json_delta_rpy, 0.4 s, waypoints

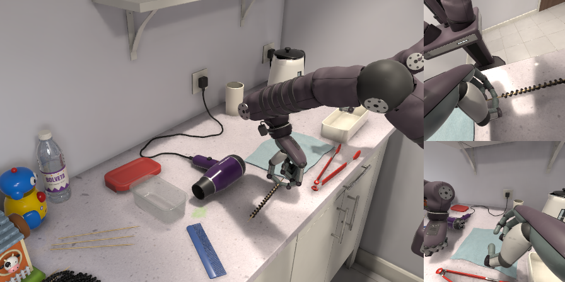R 520 17 177, 14 64 -76, 98 0 18, 11, tips 16 22 121, 16 62 123, 7 35 79, -9 32 70, -23 32 62. L 532 286 27, 15 25 -96, 94 27 22, 0, tips 16 -34 121, 18 -46 122, 7 -38 66, -9 -37 57, -23 -35 52. Camera 109 1072 689, 56 -66 -51, -76 -65 0

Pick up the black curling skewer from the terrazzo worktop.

{"right": {"position": {"x": 0.0, "y": -0.3, "z": 0.1}, "thumb": {"thumb_x": -0.1, "thumb_y": -0.4, "thumb_z": 0.0}, "index": {"index_x": 0.0, "index_y": 0.3, "index_z": 0.0}, "middle": {"middle_x": 0.0, "middle_y": 0.0, "middle_z": 0.1}, "ring": {"ring_x": 0.0, "ring_y": 0.0, "ring_z": 0.1}, "little": {"little_x": 0.0, "little_y": 0.0, "little_z": 0.1}}, "left": {"position": {"x": 0.1, "y": -0.1, "z": -24.9}, "rotation": {"roll": 1.8, "pitch": 0.1, "yaw": 0.0}, "thumb": {"thumb_x": 1.5, "thumb_y": -9.6, "thumb_z": -4.6}, "index": {"index_x": 1.9, "index_y": 10.2, "index_z": -7.0}, "middle": {"middle_x": 0.0, "middle_y": 0.8, "middle_z": 0.4}, "ring": {"ring_x": 0.0, "ring_y": 0.6, "ring_z": 0.4}, "little": {"little_x": 0.5, "little_y": 0.5, "little_z": 0.2}}}
